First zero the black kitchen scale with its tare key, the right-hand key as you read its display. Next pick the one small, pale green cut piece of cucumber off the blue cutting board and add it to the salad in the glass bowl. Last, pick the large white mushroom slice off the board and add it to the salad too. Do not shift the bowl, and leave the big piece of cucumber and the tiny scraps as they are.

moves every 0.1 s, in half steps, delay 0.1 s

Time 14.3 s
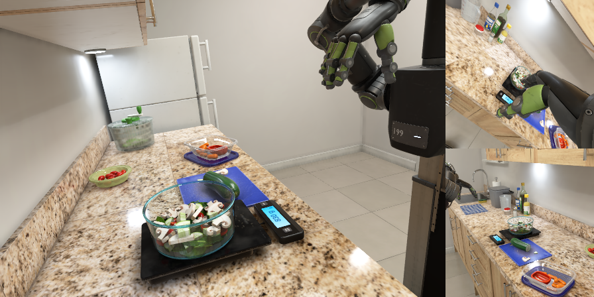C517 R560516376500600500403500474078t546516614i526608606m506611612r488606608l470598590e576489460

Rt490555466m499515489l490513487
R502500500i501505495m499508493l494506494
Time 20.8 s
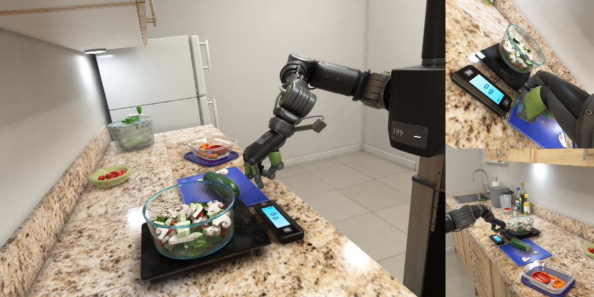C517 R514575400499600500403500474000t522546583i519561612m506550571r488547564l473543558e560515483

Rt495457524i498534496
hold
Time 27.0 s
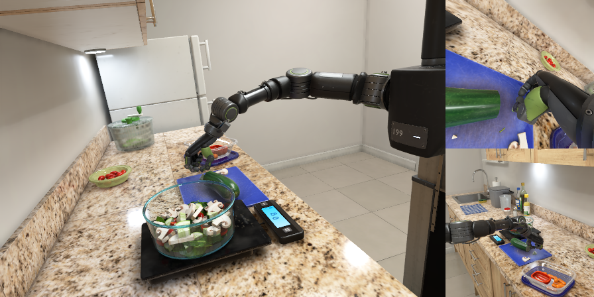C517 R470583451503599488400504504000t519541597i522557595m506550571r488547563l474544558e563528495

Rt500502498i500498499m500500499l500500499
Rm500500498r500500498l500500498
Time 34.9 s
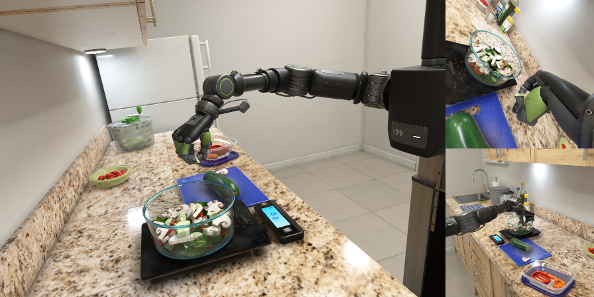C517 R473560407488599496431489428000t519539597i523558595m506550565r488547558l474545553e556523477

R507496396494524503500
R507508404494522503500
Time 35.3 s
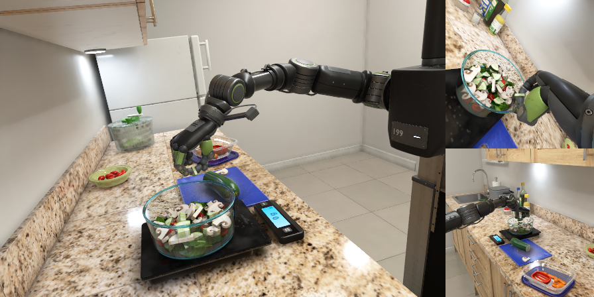C517 R474560387485599495421485441000t519539597i523558595m506550564r488547558l474545553e556519463

R507538418494518503500
R507538424494516503500
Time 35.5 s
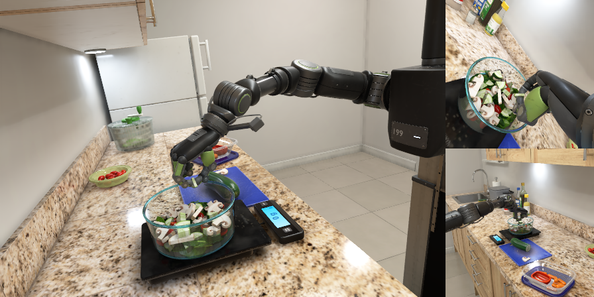C517 R475564379484598494417483447000t519539597i523558595m506550564r488547558l474545553e556520456

R505534440496514502500
R504522458498510502500t500502500i500498499
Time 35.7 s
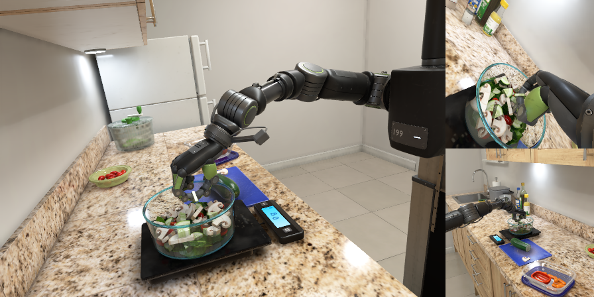C517 R475568371483598493414481452000t519539597i523558595m506550565r488547558l474545553e556523448

R502510480t500501500i500499500
Rt500499500i500501500
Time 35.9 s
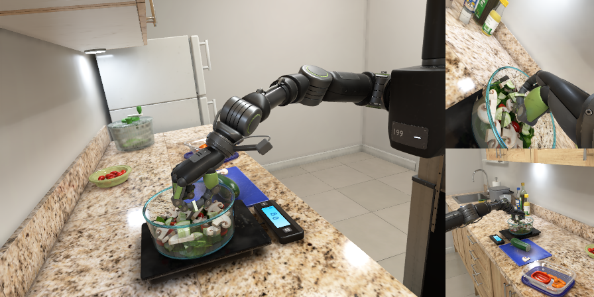C517 R475570368482598493413481454000t519538597i523558596m506550564r488547558l474545553e557525443

Rt500499499
R502498500t500498499i500502500
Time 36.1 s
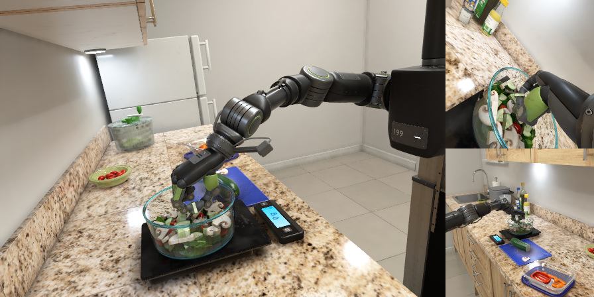C517 R475570367482598493413481455000t519538597i523559596m506550564r488547558l474545553e558525442

Rt500497500i500503501
Rt500494500i499508501m500500501r500500501l500500501
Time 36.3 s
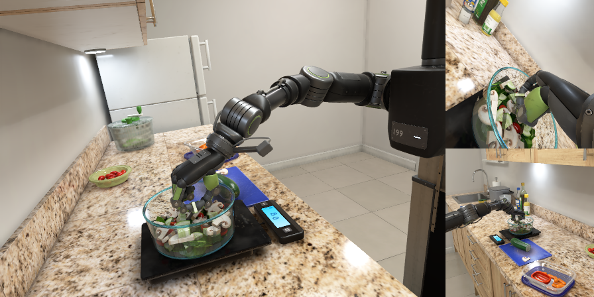C517 R475570367482598493413481455002t519537597i523560596m506550564r488547558l474545553e558525442

Rt500494501i499508501m500500504r500499503l500499503
Rt500497500i498506501r500499504
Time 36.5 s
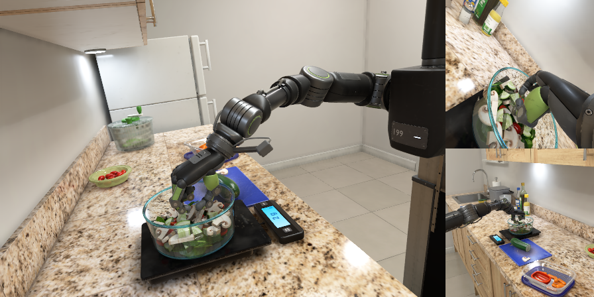C517 R475570367482598493413481455007t519534597i522564596m506550565r488547559l474545553e558525441

Rm500500504r500499504l500499503
Rm500500503l500500503
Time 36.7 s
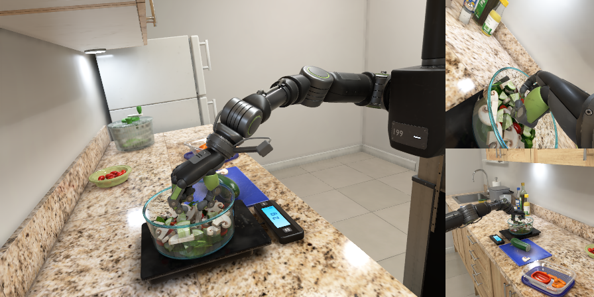C517 R475570367482598493413481455011t518532597i521568597m506550568r488546561l474544555e558525441

hold
hold
hold
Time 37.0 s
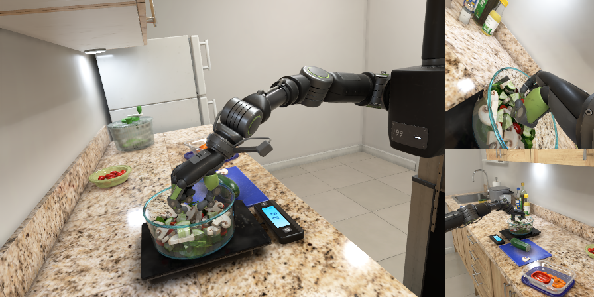C517 R475570367482598493413481455011t519532597i521568597m506550570r488546563l474544558e558525441

hold
hold
R502498502
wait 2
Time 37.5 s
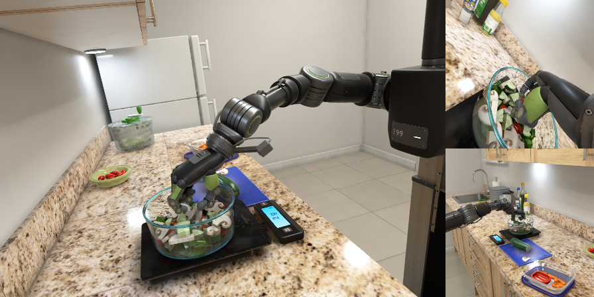C517 R475570368482598493413481455011t519532597i521568597m506550570r488546563l474544558e558525442

hold
R505480516t500497500i500504500
R507460537498500496500t500492500i499509500
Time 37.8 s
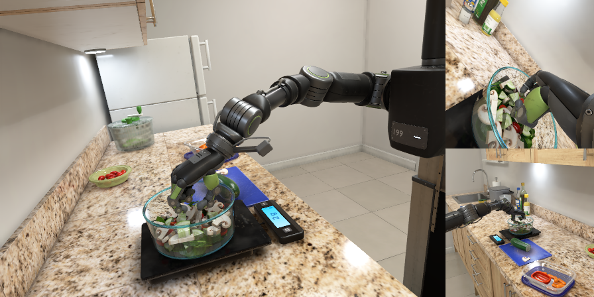C517 R475570368482598493413481455011t519532597i521568597m506550570r488546563l474544558e558525442

R508444563497498494500t500487501i498513500
R511444581497498492500t500490502e494466588
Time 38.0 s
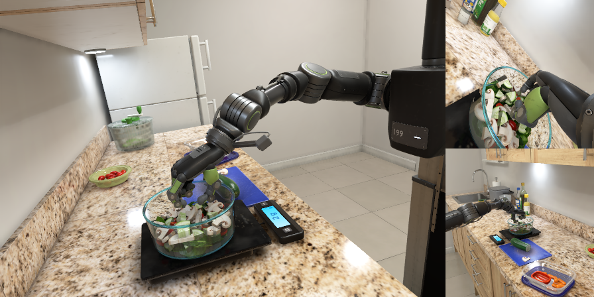C517 R475567371483598492413481455016t519529597i520572597m506550570r488546563l474544558e557522446

R513456598497498490500t500493502e497474600
R515474604497496490500t500497501e503484603
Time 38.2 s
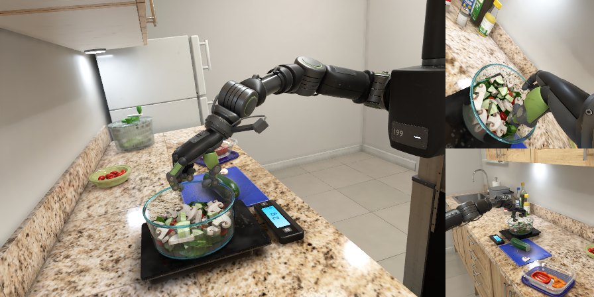C517 R476561379485599491413483454028t518521598i519580598m506550570r488546563l474544558e556518454

R514494608499496490500t500499500i500501500e509494601
R514508608499498490500e514504594
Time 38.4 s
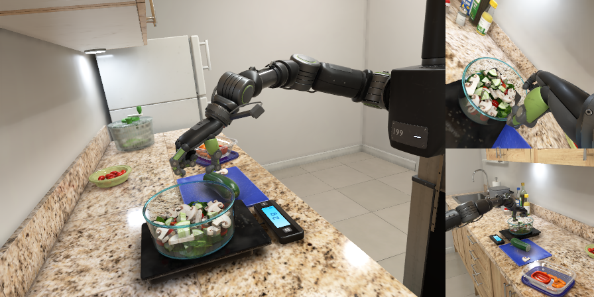C517 R477558389489599490413485454031t518519599i519582597m506550570r488546563l474544558e556516465

R514516606499498490500e518512590
R514520606497498490500e522518586
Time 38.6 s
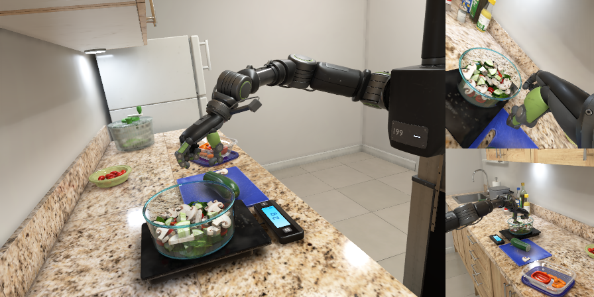C517 R478559400492599489413488453031t518519599i519582597m506550570r488546563l474544558e558516475

R514520606497496490500e527520581
R514522608499498490500e527524573
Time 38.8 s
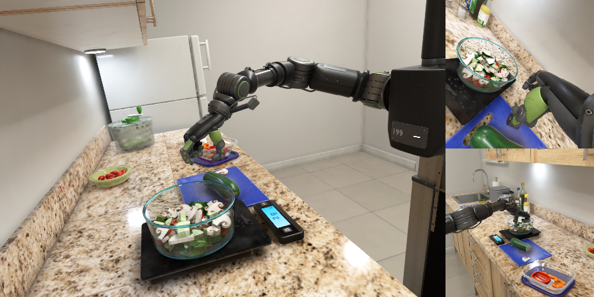C517 R480561411495599488413490452031t518519599i519582597m506550570r488546563l474544558e560518484

R514520606499498492500
R515524604499498492500
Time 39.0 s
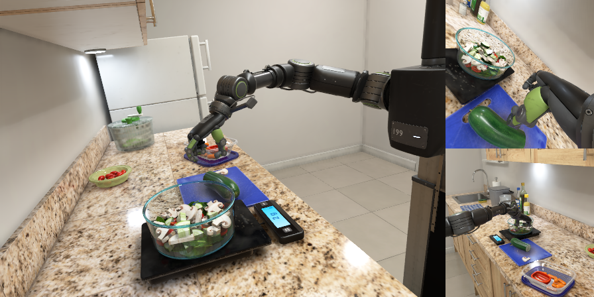C517 R481563422499599487413492452031t518519599i519582597m506550570r488546563l474544558e563520491

R515528604499498490500
R513532604499498490500
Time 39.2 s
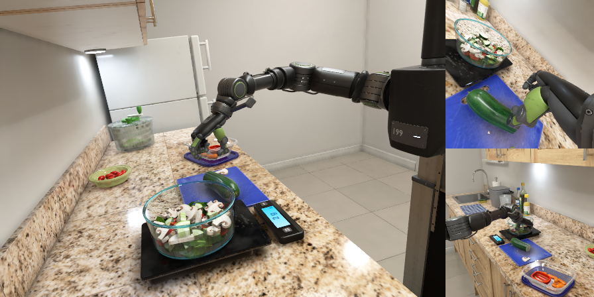C517 R482566432501599486413494451031t518519599i519582597m506550570r488546563l474544558e566523498

R513536602499498492500
R513538600499498492500
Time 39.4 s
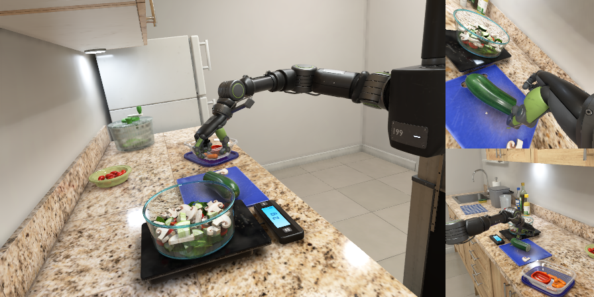C517 R483569443505599486413497451031t518519599i519582597m506550570r488546563l474544558e569525503

R511538595499498492500
R510534585499498494500
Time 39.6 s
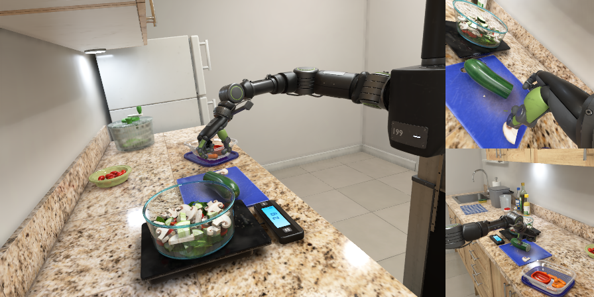C517 R484573453507599485413499450031t518519599i519582597m506550570r488546563l474544558e572528507

R510528567498498496500
R508518547498498496500
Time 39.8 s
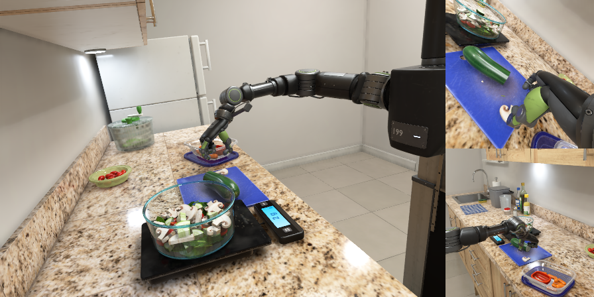C517 R485577462510598484414500449031t518519599i519582597m506550570r488546563l474544558e574530509

R504510524
hold
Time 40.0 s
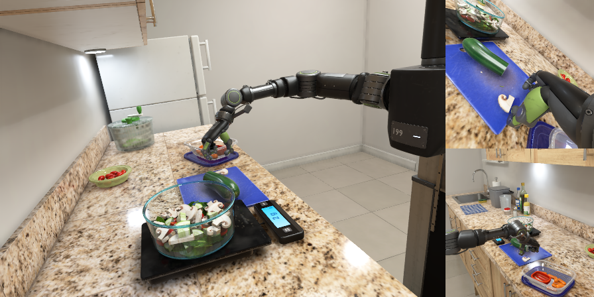C517 R486579468511598484414501449031t518519599i519582597m506550570r488546563l474544558e576531510

R502498498
hold
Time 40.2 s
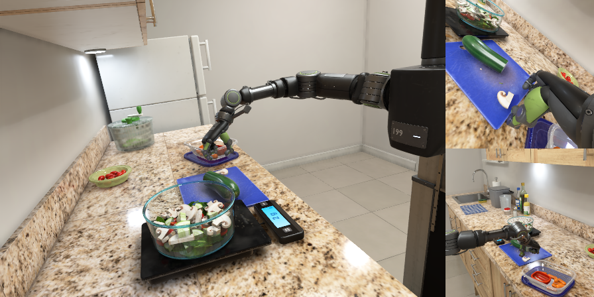C517 R486580469512598483414502449031t518519599i519582597m506550570r488546563l474544558e576531510

hold
hold
